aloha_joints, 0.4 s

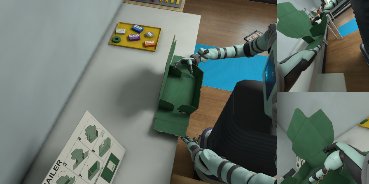R joints 12 35 -18 103 137 -32 -1, 470 -115 875, 0 100 2, 99 0 12, 81, tips 13 -7 104, 18 86 105, 8 86 106. L joints 77 104 -108 125 126 -17 -49, 356 322 812, -2 -3 -100, -57 82 -1, 22, tips 47 -87 63, 23 -118 84, 3 -125 91. Torso joints 202. Base. Camera 485 774 1812, 15 -58 -80, -96 -27 1
[1.349, 1.809, -1.878, 2.189, 2.205, -0.297, -0.860, 0.27, 0.047, -0.087, 0.063, 0.023, -0.118, 0.084, 0.003, -0.125, 0.091, 0.211, 0.611, -0.315, 1.806, 2.397, -0.554, -0.017, 1.00, 0.013, -0.007, 0.104, 0.018, 0.086, 0.105, 0.008, 0.086, 0.106, 0.202, 0.000, 0.000, 0.000]

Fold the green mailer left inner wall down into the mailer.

[1.252, 1.788, -1.657, 2.141, 2.798, -0.470, -1.383, 0.29, 0.047, -0.087, 0.063, 0.023, -0.121, 0.081, 0.004, -0.130, 0.084, 0.215, 0.617, -0.323, 1.798, 2.399, -0.552, -0.005, 0.99, 0.013, -0.007, 0.105, 0.018, 0.085, 0.105, 0.004, 0.087, 0.105, 0.202, 0.000, 0.000, 0.000]
